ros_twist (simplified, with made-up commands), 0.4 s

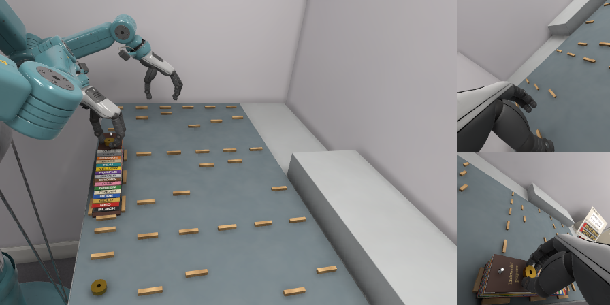R 331 119 84, 0 0 -100, 85 -53 0, 17, tips 14 32 124, 23 64 125, 6 63 125. L 483 358 103, 0 -1 -100, -100 0 0, 66, tips 15 -7 124, 21 -87 126, 4 -87 125. Base. Camera 413 -629 512, 26 81 -52, 97 -24 10

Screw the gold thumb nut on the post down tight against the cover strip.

right_twist: {linear: {x: -0.002, y: -0.004, z: -0.004}, angular: {x: 0.00, y: 0.00, z: 0.00}}
right_gripper: {position: 0.002}
right_thumb: {thumb_x: 0.000, thumb_y: 0.000, thumb_z: 0.000}
right_index: {index_x: 0.000, index_y: 0.000, index_z: 0.000}
right_middle: {middle_x: 0.000, middle_y: 0.000, middle_z: 0.000}
left_twist: {linear: {x: 0.000, y: 0.000, z: 0.000}, angular: {x: 0.00, y: 0.00, z: 0.00}}
left_gripper: {position: 0.065}
left_thumb: {thumb_x: 0.000, thumb_y: 0.000, thumb_z: 0.000}
left_index: {index_x: 0.000, index_y: 0.000, index_z: 0.000}
left_middle: {middle_x: 0.000, middle_y: 0.000, middle_z: 0.000}
cmd_vel: {linear: {x: 0.000, y: 0.000}, angular: {z: 0.000}}
